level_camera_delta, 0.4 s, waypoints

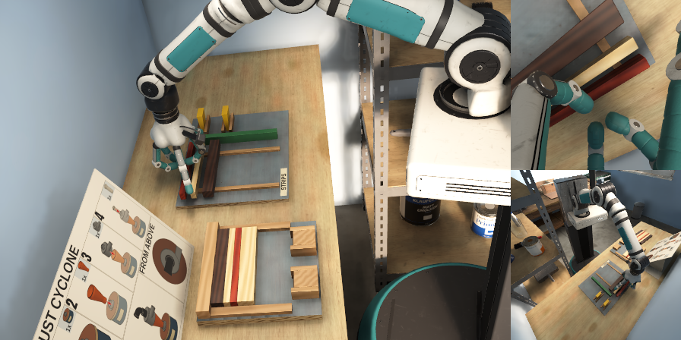R -317 913 1088, 0 100 0, -100 0 4, 21, tips 0 -18 132, 111 -36 131, 11 15 133, -11 15 133, -111 -36 131. Base. Camera 985, -9 66 75, 99 14 0

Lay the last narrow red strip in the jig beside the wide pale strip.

R496534528500501484501t500500500i501499498m501500500r500501500l498499498 B500500500
